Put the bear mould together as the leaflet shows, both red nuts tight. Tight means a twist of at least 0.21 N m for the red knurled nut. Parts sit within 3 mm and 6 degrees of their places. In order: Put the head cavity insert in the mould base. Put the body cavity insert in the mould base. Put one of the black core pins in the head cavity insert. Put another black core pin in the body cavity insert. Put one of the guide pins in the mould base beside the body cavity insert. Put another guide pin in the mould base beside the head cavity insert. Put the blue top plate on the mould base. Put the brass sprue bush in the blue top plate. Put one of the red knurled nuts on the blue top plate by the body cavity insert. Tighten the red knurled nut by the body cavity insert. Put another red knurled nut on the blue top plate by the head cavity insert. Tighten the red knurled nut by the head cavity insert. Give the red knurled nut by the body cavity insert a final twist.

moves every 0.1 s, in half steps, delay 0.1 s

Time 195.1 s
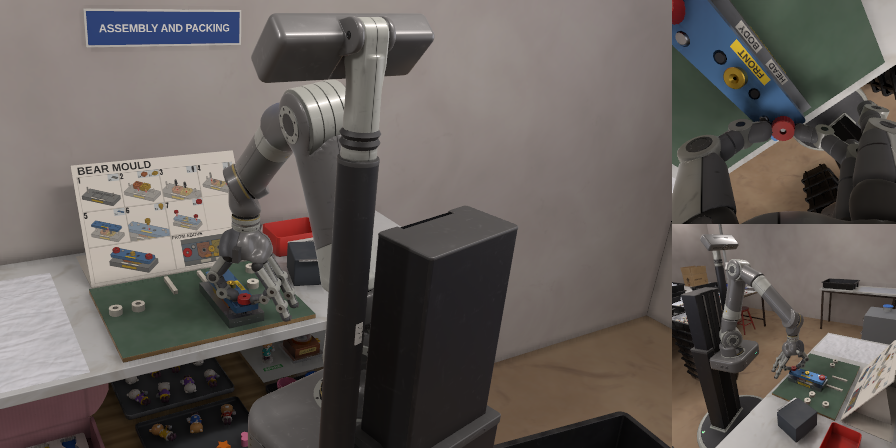C522 R461684588500600500592500460025t500474658i530602674m500522660r470602674e496561513

R502498500500584500500t500503499i500500499m500496498r500499500
R502498500500548500500t500499500i500502499m500500501r500502499
R502498500500494500500t500498500i500503499m500502500
R502500500500436500500t500497500m500503500
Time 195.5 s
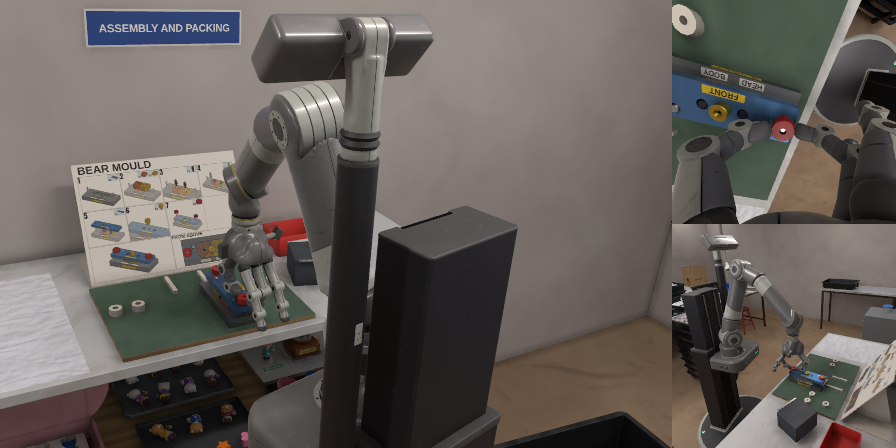C522 R461684588500600500572500431027t500472658i530603673m500523661r470602673e494562511

R502500500500404500500t500496500m500504499
R502500500500396500500
R500500500500398500500
R500500500500400500500t500500499i500509494m500502500r500509494
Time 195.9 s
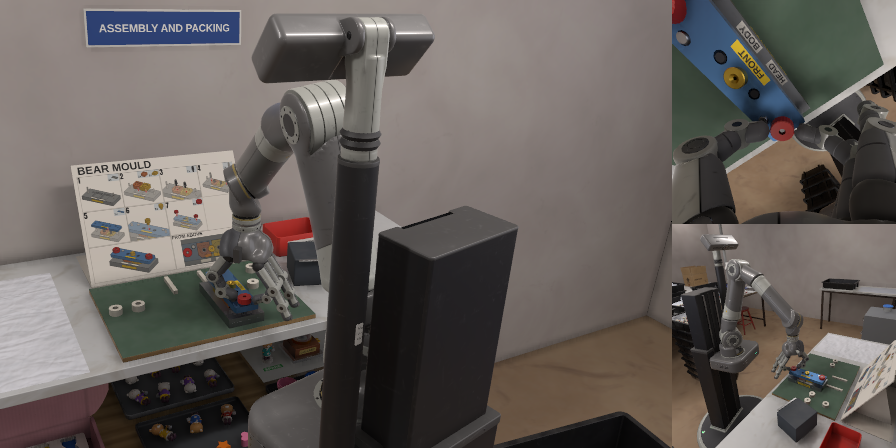C522 R462684588500600500600500499034t500469658i530603673m500527660r470603673e498561514

R500500502500400500500t500501500i500512492r500513491
R500500502500398500500i500513491r500517488
R500500500500400500500i500513491r500514490
R500500500500400500500i500511491r500510492
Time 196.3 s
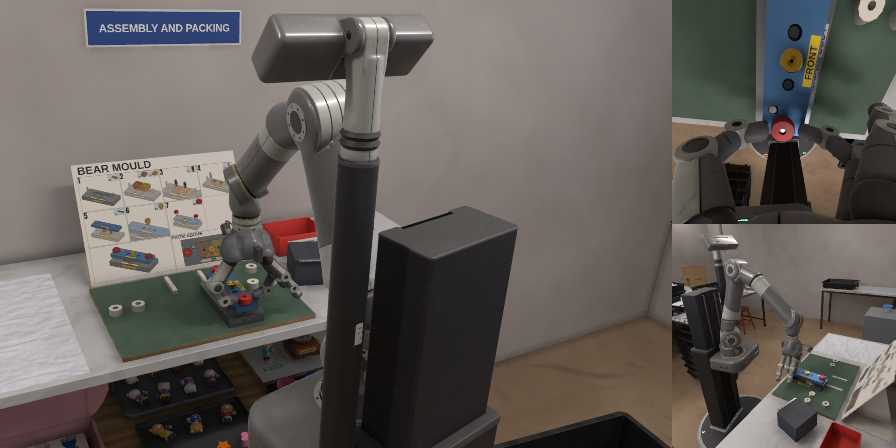C522 R462684589500600501572500570035t500470658i530616664m500528660r470619662e500561515

R500498500498410500500t500505500i500508493m500495500r500506495
R500498500498440500500i500504496
R500500500500470500500t500505500m500495500
R500500500500488500500t500499500m500495500
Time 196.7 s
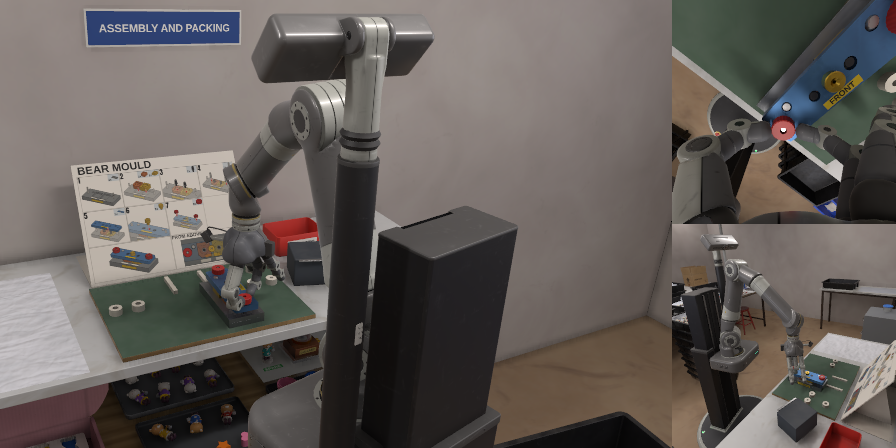C522 R462684589500600500531500595027t500473658i530621661m500524660r470624657e501561516

Rt500499500m500498499
Rt500502498i500501499m500494497r500497502
Rt500505497i500497502m500491495r500493506
R500502500500514500500i500493505r500492507
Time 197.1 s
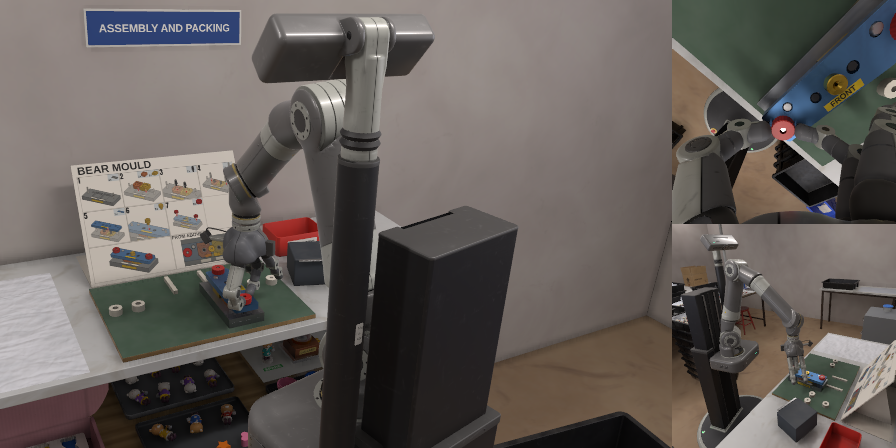C522 R462684589500600500530500595026t500473657i530619662m500522660r470622660e501561516

R500500500500552500500t500506498i500493505m500490496r500492506
R500500498500586500500i500496503r500492506
R500500500500598500500i500499501r500492506e490500492
R500500500500600500500r500492505
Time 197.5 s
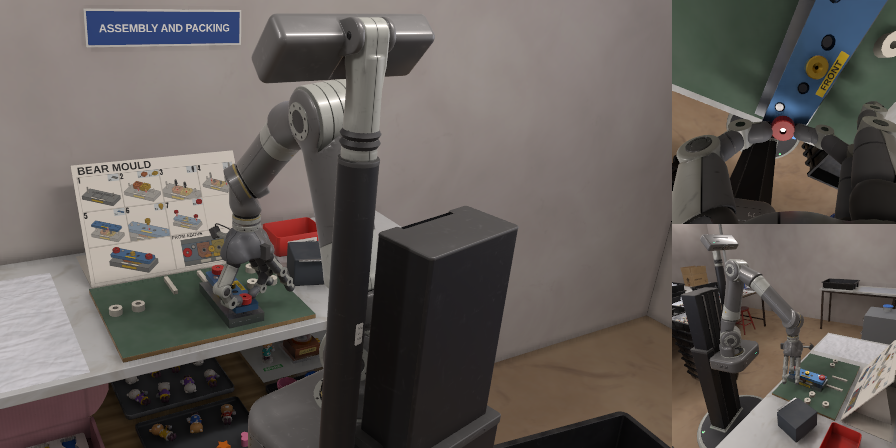C522 R462684589500600500581500558025t500474657i530608671m500521660r470612667e500561515

R500500500502600500500i500501499r500492505
R500500500500600500500
R500500500500602500500r500494504
R500500500500602498500i500497502r500494503e482502488
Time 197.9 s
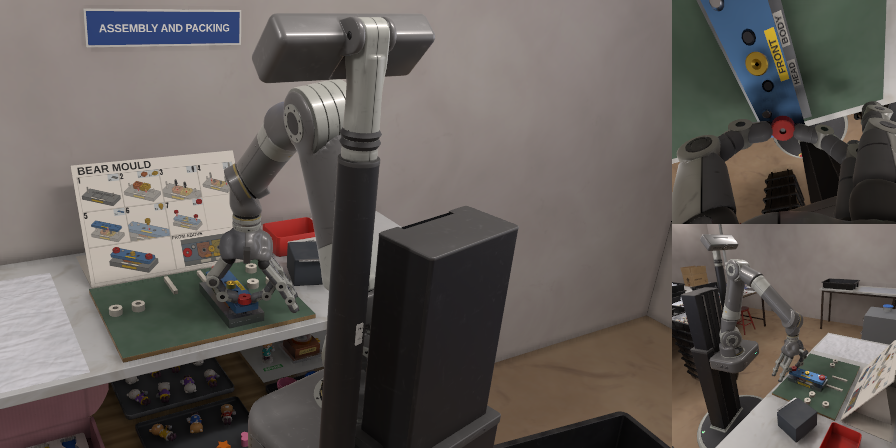C522 R462684588500600500600500494025t500474657i530608670m500521660r470605672e498561514

R500500500500602500500i500495503
R500500500500602500500t500505498i500496502m500492497r500499500
R502500500500576500500t500502499i500500499m500497499r500502499
R502500500500540500500t500499500i500504497m500501500r500503499
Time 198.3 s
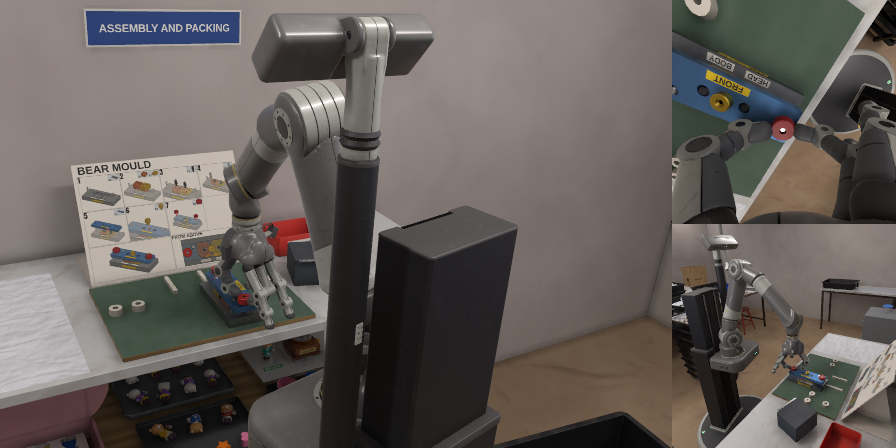C522 R461684588500600500570500428025t500473658i530604672m500522660r470601673e494562511

R502500500500482500500t500498500m500502500
R502500500500426500500t500497500i500503499m500503500
R502500500500400500500t500496500m500504499
R502500500500398500500m500503500
